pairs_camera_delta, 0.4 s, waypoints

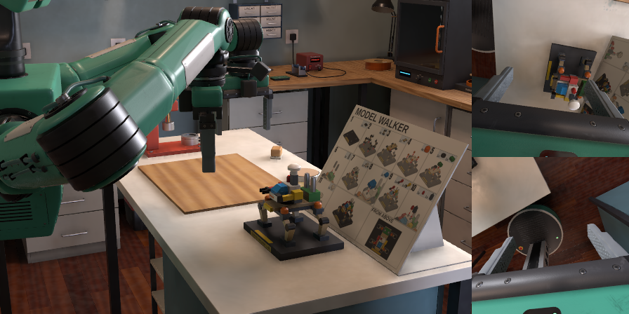R -48 -4 1129, 1 96 29, 7 29 -96, 110. L 16 -69 1539, 1 96 28, 92 -12 37, 110. Base. Camera 1425, -1 -96 -28

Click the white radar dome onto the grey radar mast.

R: position x=+0 y=+0 z=+0 rotation rx=-0.2 ry=-0.6 rz=-0.1 | L: position x=+0 y=+6 z=+2 rotation rx=-0.1 ry=-0.5 rz=-0.2 | base forward=+0 left=+0 turn_left=-0.1
